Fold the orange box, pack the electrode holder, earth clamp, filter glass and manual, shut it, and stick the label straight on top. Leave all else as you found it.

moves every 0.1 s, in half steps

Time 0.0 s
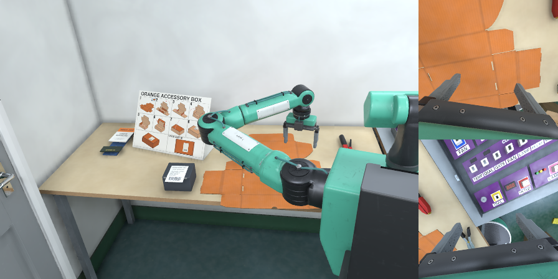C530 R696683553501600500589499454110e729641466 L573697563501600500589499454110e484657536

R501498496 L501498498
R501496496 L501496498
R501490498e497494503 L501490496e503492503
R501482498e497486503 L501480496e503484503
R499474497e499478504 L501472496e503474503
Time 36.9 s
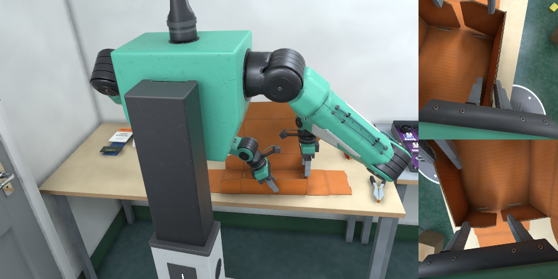C530 R573715542500600494511506599076e608652459 L544727530550586495489501401035e430661563

L496500499497500503531
L480498502499500510500
L460496505502500520500
L437494510504500531500
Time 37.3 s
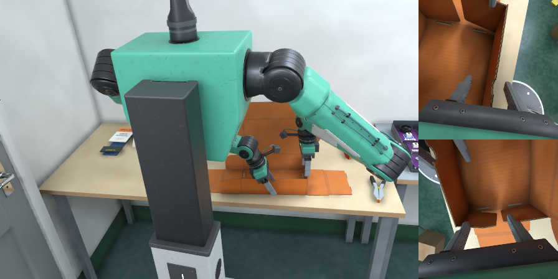C530 R573715542499600494511506599076e608652459 L542727530546589495489500401066e430660565

L421492515505500542500
L412490517505500546500
L408490517507500549500e509470529
L405488518505500542500e495472528
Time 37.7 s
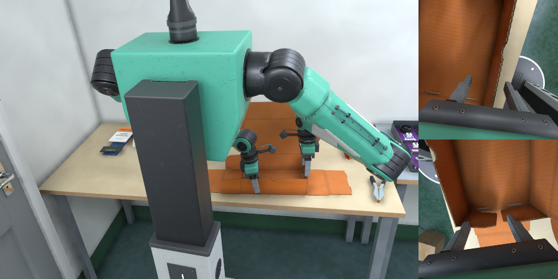C530 R573715542500600494511506599076e608652459 L523725534514599499489500401066e430655570

L406486521504500531500e472478526
L406486523e442482527
L410486522500500506500
L428488518
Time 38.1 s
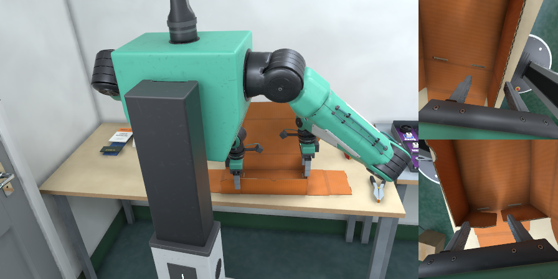C530 R573715542500600494511506599076e608653459 L504722539501600500489500401066e420650576

L449492514
L456496525
L461498542
L483500549
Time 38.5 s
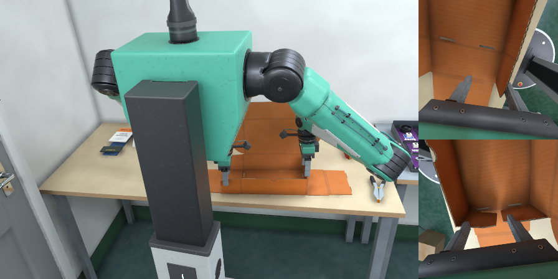C530 R573715542499600494511506599076e608653459 L495721543500600500489500401066e409647578

L510500550
L533500547
L547500541
L561500533e554492508
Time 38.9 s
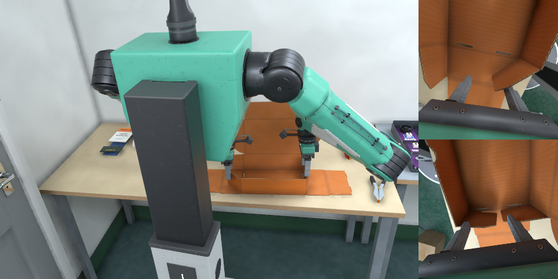C530 R573715542500600494512506599076e608652459 L500721555500600500488500401066e412645580

L568498525
L568498511
L566500493
L558500473
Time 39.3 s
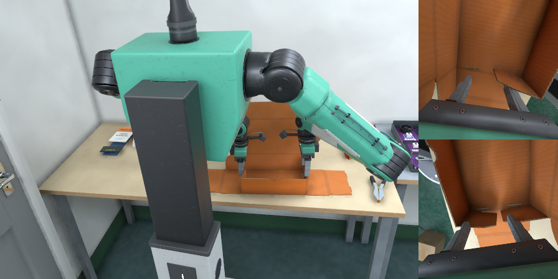C530 R573715542500600494512506599076e608653459 L514721557500600500488500401066e425645580

L545498460
L530498455
L519498458
L508500469
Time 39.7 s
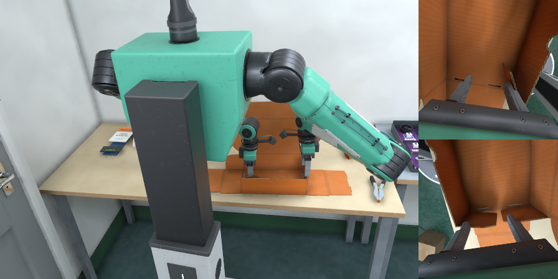C530 R573715542499600494512506599076e608653459 L521721549500600500489500401065e433648576

L503498480
hold
hold
hold
hold
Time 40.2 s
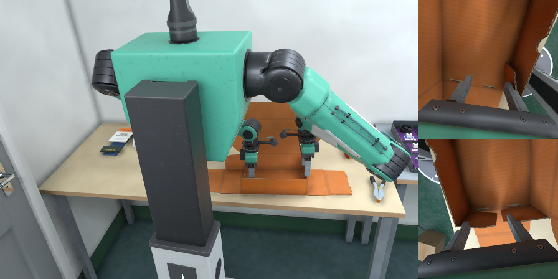C530 R573715542499600494512506599076e608653459 L521721546500600500489500401066e434648575

hold
L497498495
hold
hold
hold
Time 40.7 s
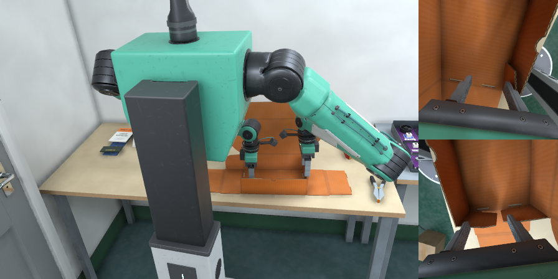C530 R573715542499600494512506599076e608653459 L521721546500600500489500401065e434648575

L495474509500500500460
L490450518499496497460e486474523
L477444524491476490460
L463456521483454482464
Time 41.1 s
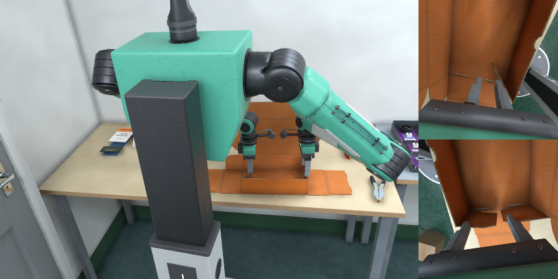C530 R573715542499600494512506599076e608652459 L520715548502600499491499400026e429645579

L449476519475434473500
L444488515471422467500
L442496516470416464500
L444496517470416464500
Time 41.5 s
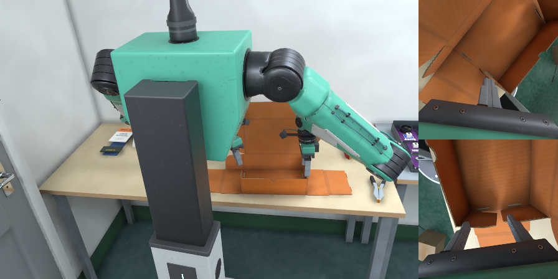C530 R573715542499600494512506599076e608652459 L510710553525596487537478410000e400652573

L448496522470418464500
L454498529468418464500e373518419
L461502548471422454500e383510414
L464506570479430449500
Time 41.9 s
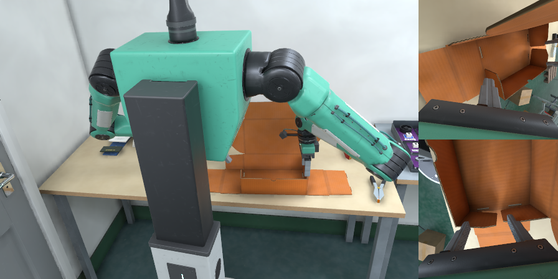C530 R573715542500600494511506599076e608652459 L499710561560579494571443459000e373656556

L475508593487446458500
L492514605491464470500
L514526602496484482500
L528538586495496490500
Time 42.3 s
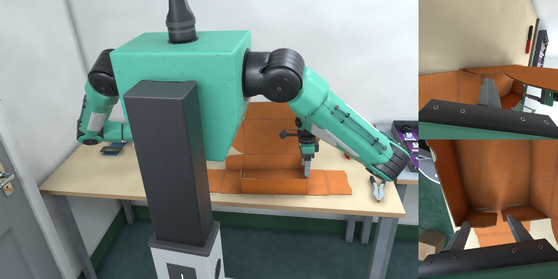C530 R573715542500600494511506599076e608652459 L496713581577563507563424483000e367655552

L533542547494502494500
L527542507493504496500
L502540475496502501500e511504504
L478530459499500508500e489506483
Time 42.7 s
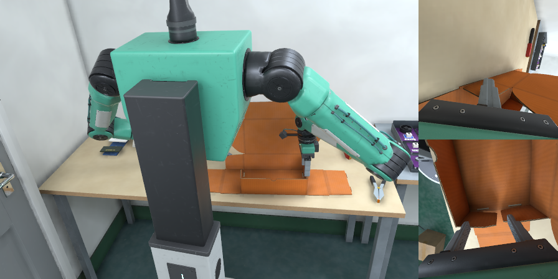C530 R573715542500600494511506599076e608652459 L501722585579561504561422486000e373655557

L481516443506498515500e485524457
L502502431511496518500e500546432
L529496434518492523500
L545496448524488529500
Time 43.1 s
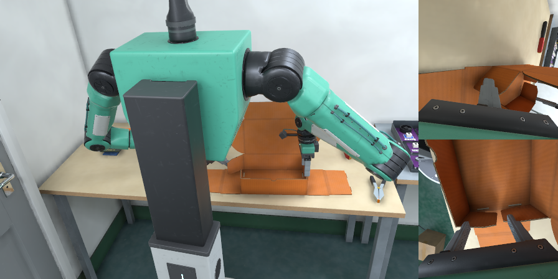C530 R573715542500600494511506599076e608652459 L500724573571570510570431482000e373663545

L558498460525488532500
L562498466524486534500
L563504471524486534500e610550463
L564508473524488536500e617538472
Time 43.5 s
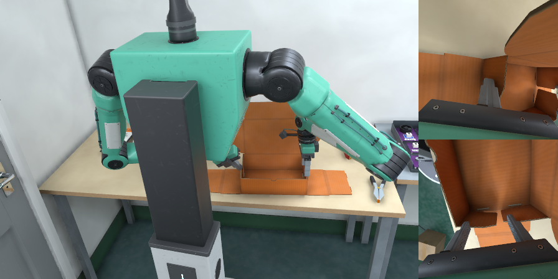C530 R573715542500600494511507599076e608652459 L512725565551581529586453480000e392676533

L561506495520490534500e617524491
L555500519517490531500e610510506
L542498533513492525500e589500518
L527498532508494520500e568494519
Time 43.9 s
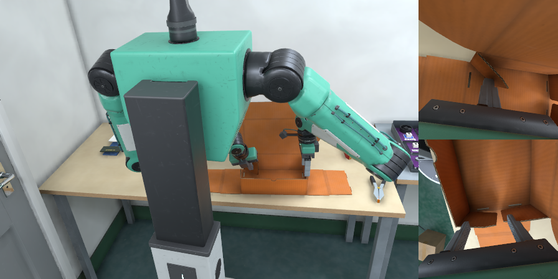C530 R573715542499600494512506599076e608652459 L523726567530586541595476482000e414679533

L514498526506496513500
L507498517504498508500
hold
L501498503
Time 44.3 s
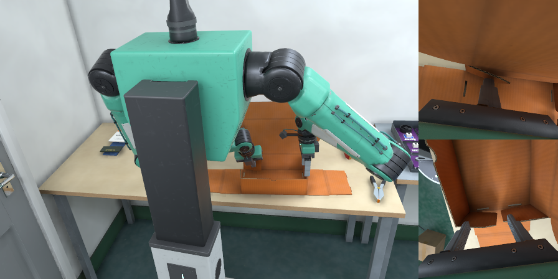C530 R573715542499600494512506599076e608652459 L525726571523587544597483483000e420678535

hold
hold
hold
L495484484505498504540
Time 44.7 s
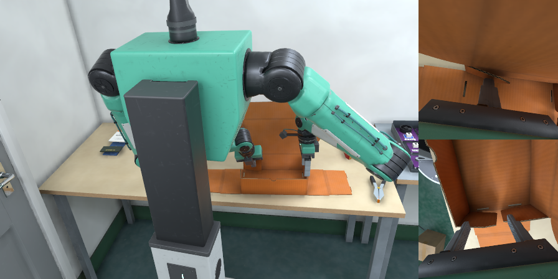C530 R573715542499600494512506599076e608652459 L525726571523587544597483483000e420678535

L491468465509496510540
L488452443514494515540
L480442430517494518540e518508477
L457444433516494516540e494508481
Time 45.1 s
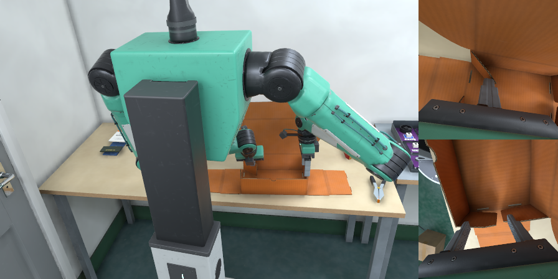C530 R573715542499600494512506599076e608652459 L523718563515585551599492485000e422679531

L436460447511496512540e467506485
L439502473504498506525e455504489
L458540498e461502495
L482562517e479500499
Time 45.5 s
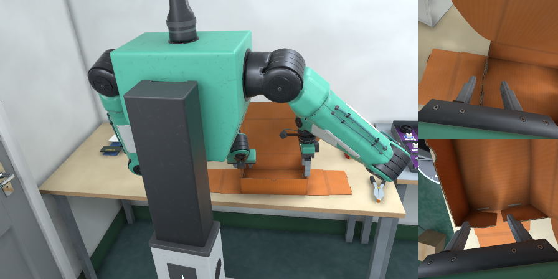C530 R573715542499600494512506599076e608652459 L513714554508582557599500487050e415680529

L495566521e494500500
L499560521e499500502
L501546515e501500503
L499526508500500500500
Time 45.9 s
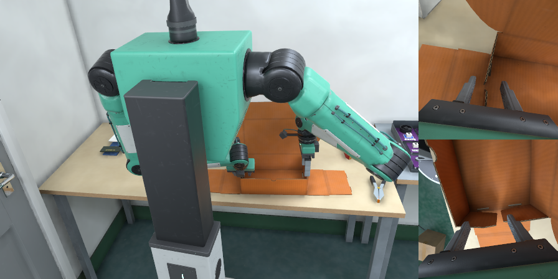C530 R573715542499600494512506599076e608652459 L512728559507582557599500487050e414680529

L499508502
hold
hold
L500500500500500500460
L502500501502500501460
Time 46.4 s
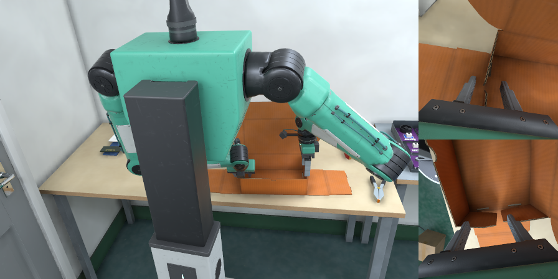C530 R573715542499600494512506599075e608652459 L512729559507582556599500487040e414680529

L502500501502500501460
hold
hold
hold
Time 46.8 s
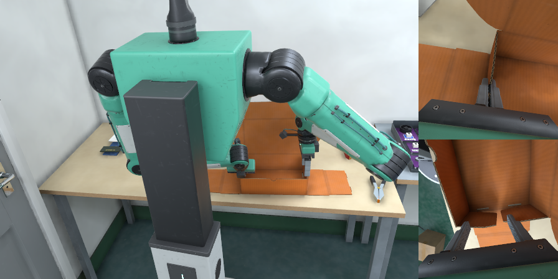C530 R573715542500600494512506599075e608652459 L512729560508582556599500486003e414680529

hold
hold
R492510499506502500460
R487502502513504500460
R494482506513506500460
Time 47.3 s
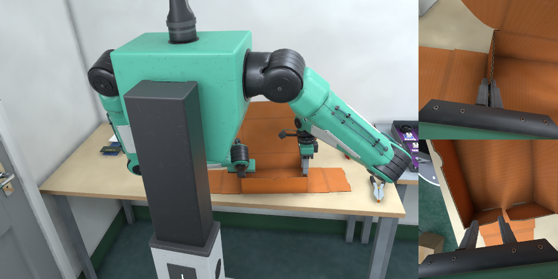C530 R572715541500600497513503599040e608652458 L512729560507582557599500488003e415680529

R509462505506512502460e506492489
R542458502494540513500
R572468499484570522500
R592478502480586527500
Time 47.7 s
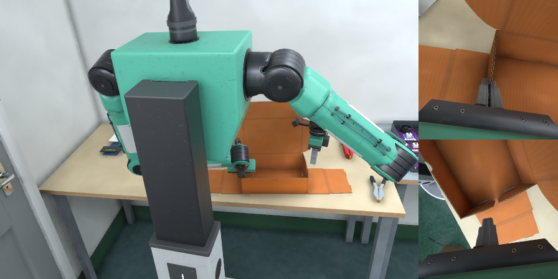C530 R583708543487599494546512588000e610650455 L512729560507582557599500487003e415680529

R596482503478590528500
R598488504478586526500
R599496506480584527500e494506504 L497502497500500500500
R603510508481582525500e492512512 L496502499499500496500
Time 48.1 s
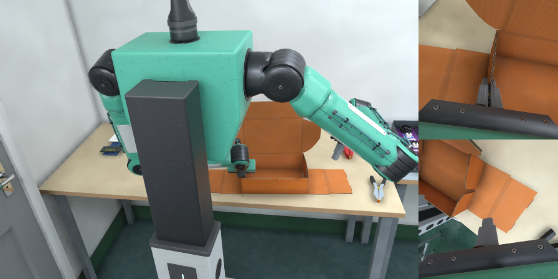C530 R601706543466594493581533549000e611649454 L512729560507582557599500487003e415680529

R603520508482580523500 L496502499499500491500
R601524509482574521500 L494502498498502487500
R586528508485564520500 L494502498498502482500
R556536504490542511500 L494502498497502484500
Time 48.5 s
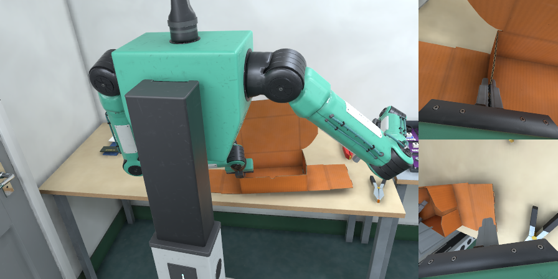C530 R624712545448585506585553492000e610651460 L512729560515582556599490487003e410680528

R525546500495518503500 L494502498498500489500
R507550498 L496502499498500493500
R502546501
R494536500 L499502497
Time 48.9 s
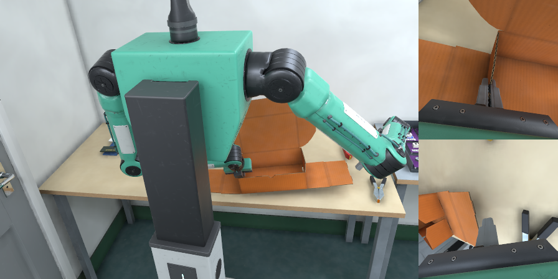C530 R626721545447585507584553488000e608653464 L511729560518581556598487488003e408680528

R487528500
R478518501
R470508502500500500500
R465500503
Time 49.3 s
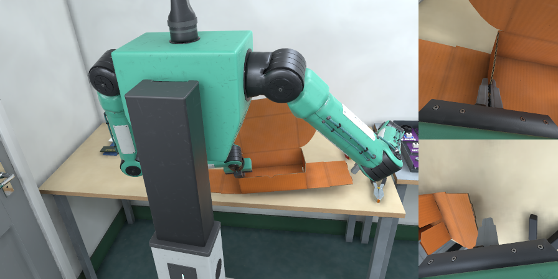C530 R622726546447585507584553489000e606655464 L511729560518581556598487488003e408680528

R467494504
R472486503
R474480502
R476472502502500507500 L499502497500502500500
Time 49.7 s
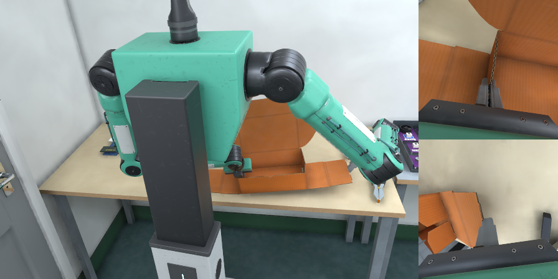C530 R617723547448585507584553488000e605656462 L511729560517581556598488487003e408680528

R476468502502500513500 L501502498501500503500
R476468502501500515500 L503502497501500504500
R474468502501500515500 L505502497502500507500
R470466502502500513500 L504502499502500511500
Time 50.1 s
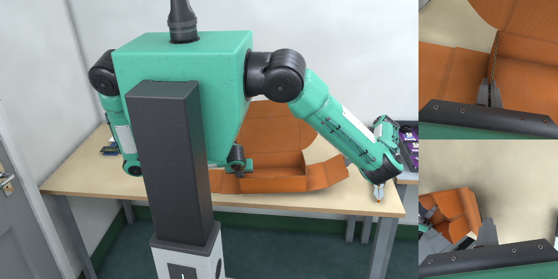C530 R613716547439579508578561489000e605656461 L512729560512582556599494487003e410681528

R461464504503500510500 L503502499502500511500
R449458506 L503502499501500509500
R441452507499500502500 L503502499501500504500
R432452508498500499500 L500502500501500503500
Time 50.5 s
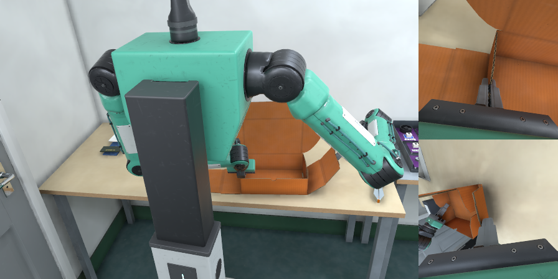C530 R602708549437577508577563489000e604657458 L512729559508582557599499487003e414681528

R425456508498500493500
R419470508498500482500
R418482510496498473500
R427490509496498469500
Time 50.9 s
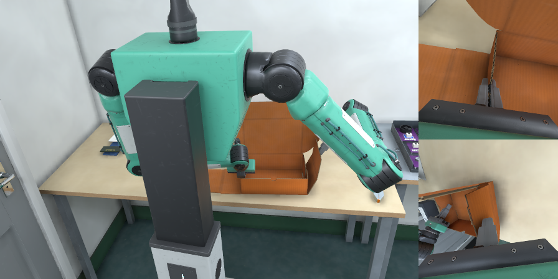C530 R586702551449586506585551489000e602658455 L512729560508582557599499487003e414681528

R441494507496500469500
R458496505498500476500
R474498502498500487500
R487500500500500494500
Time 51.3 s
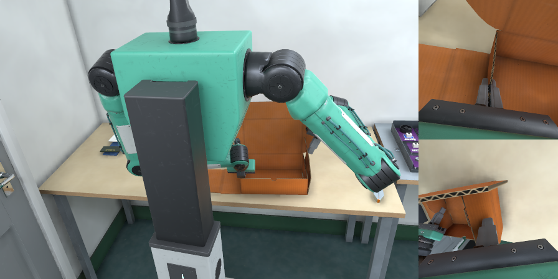C530 R579701552463593505592538488000e601659456 L512729560508582557599499487003e414681528

hold
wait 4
R498500499
hold
R498500499
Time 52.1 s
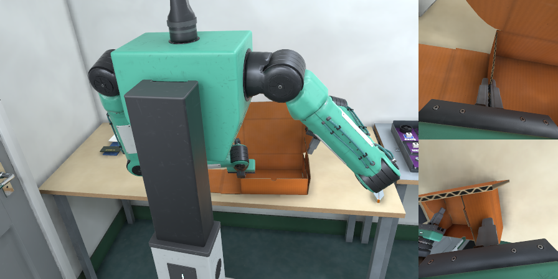C530 R578702552463593505592537488000e601659456 L512729560508582557599499487003e414681528

hold
hold
R500502500500500500540
R511516504508504496540
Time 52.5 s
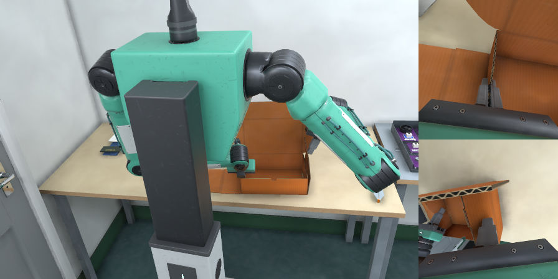C530 R579702552463593505592537488000e601659456 L512729560508582557599499487003e414681528

R518530508517506489540
R501528511518508483534
R474520514517506480500
R459520516517506480500e467524485
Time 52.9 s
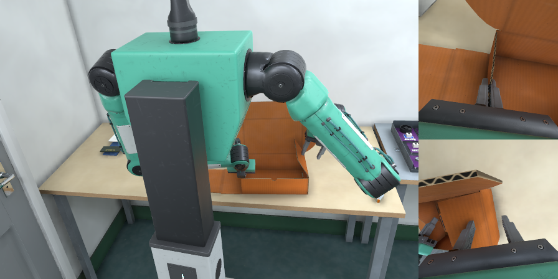C530 R579707554473595517595529487055e599661452 L512729560508582557599500487003e414681528

R458524511517506482500
R466528506515504486500
R474532502514502490500
R484536499512502489500
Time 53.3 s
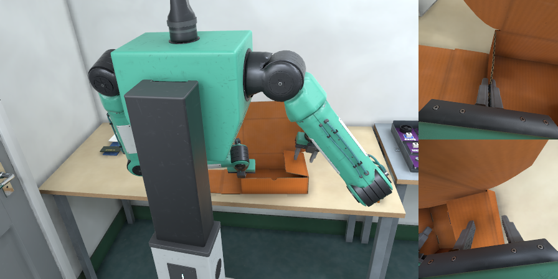C530 R573713556484595528597521487055e593665448 L512729560507582557599500487003e414681528

R488536498509502486500
R492536497504502482500
R496536499500500481500
R501538498498500482500
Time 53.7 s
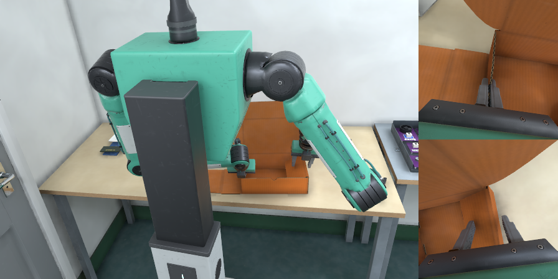C530 R572720556494594532599510487055e589667446 L512729560507582557599500487003e415681528

R505540497497500484500
R510536497498500487500
R512532496499500489500
R508520496
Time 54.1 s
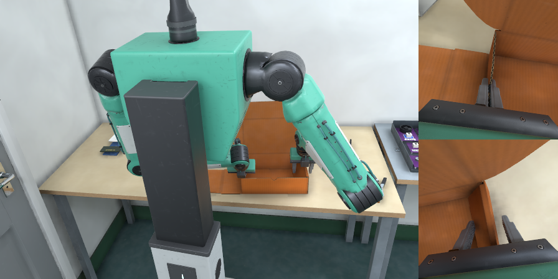C530 R573728556503595531599501487055e586668447 L512729560507582557599500487003e415681528

hold
R500500500499500497500
hold
hold
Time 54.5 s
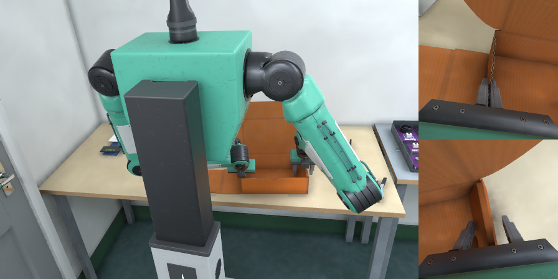C530 R574729555504595530599500487055e586669447 L512729560507582557599500487003e415681528

R501506498500500500460
R503510499500500500460
R504508499500500500460
R511506499501500498471
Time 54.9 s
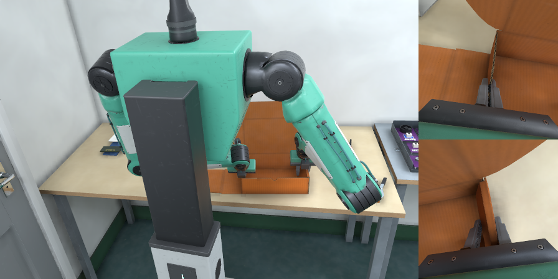C530 R574730555502595531599502487026e586669447 L512729560507582557599500488003e415681528

R511506499
hold
hold
hold
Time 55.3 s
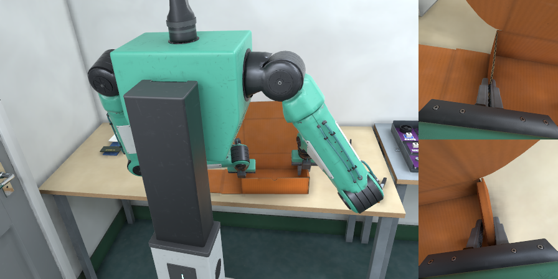C530 R574729555501595531599503487021e587668447 L512729560507582557599500488003e415681528

hold
hold
hold
hold
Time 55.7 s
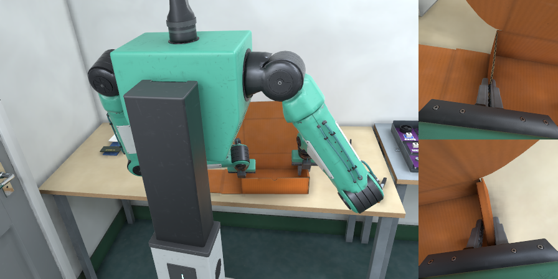C530 R574729555501595531599503487020e587668447 L512729560507582557599500488003e415681528

hold
hold
hold
hold
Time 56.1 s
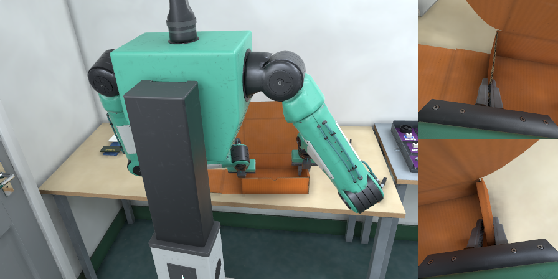C530 R574729555501595531599503487020e587668447 L512729560507582557599500488003e415681528

R504506499
hold
hold
hold
